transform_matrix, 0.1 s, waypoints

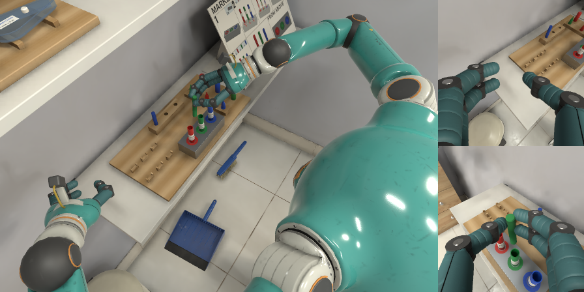R 508 20 192, 46 79 -41, 87 -50 1, 7, tips 0 -13 146, 12 11 147, -12 11 147. L 474 372 223, 70 -43 -57, -54 -84 -2, 29, tips 0 24 145, 12 -23 146, -12 -22 146. Base. Camera 64 391 790, 40 -41 -82, -73 -69 -2
right matrix: 0.198 0.868 0.456 0.508 0.365 -0.497 0.787 0.020 0.910 0.011 -0.415 0.192; gripper: 0.007; thumb: 0.000 -0.013 0.146; index: 0.012 0.011 0.147; middle: -0.012 0.011 0.147
left matrix: 0.476 -0.539 0.695 0.474 -0.319 -0.842 -0.434 0.372 0.820 -0.016 -0.573 0.223; gripper: 0.029; thumb: 0.000 0.024 0.145; index: 0.012 -0.023 0.146; middle: -0.012 -0.022 0.146
base: 0.000 0.000 0.000

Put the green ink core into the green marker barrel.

right matrix: 0.210 0.868 0.451 0.508 0.375 -0.497 0.782 0.017 0.903 0.005 -0.430 0.191; gripper: 0.000; thumb: 0.000 -0.007 0.143; index: 0.012 0.006 0.145; middle: -0.012 0.008 0.145
left matrix: 0.477 -0.537 0.696 0.474 -0.310 -0.844 -0.438 0.372 0.822 -0.007 -0.569 0.223; gripper: 0.030; middle: -0.012 -0.023 0.146
base: -0.001 0.000 0.000
